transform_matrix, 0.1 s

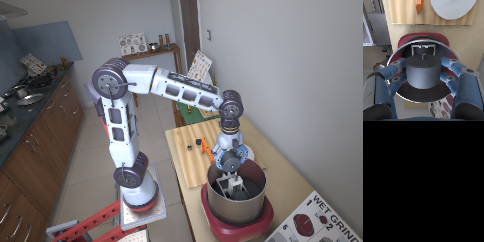R 675 -152 276, 1 1 -100, 100 0 1, 67, tips 18 -42 146, 18 42 146, -18 41 147, -18 -42 146. Base. Camera 419 -671 870, 14 81 -56, 96 -25 -12
matrix: 0.005 1.000 0.006 0.675 1.000 -0.005 0.006 -0.152 0.006 0.006 -1.000 0.276; gripper: 0.067; thumb: 0.018 -0.042 0.146; index: 0.018 0.042 0.146; middle: -0.018 0.041 0.147; ring: -0.018 -0.042 0.146
base: 0.000 0.000 0.000

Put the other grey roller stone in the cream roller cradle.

matrix: 0.003 1.000 0.007 0.676 1.000 -0.003 0.002 -0.151 0.002 0.007 -1.000 0.265; gripper: 0.052; thumb: 0.018 -0.005 0.136; index: 0.018 -0.010 0.127; middle: -0.018 -0.010 0.126; ring: -0.018 0.009 0.128
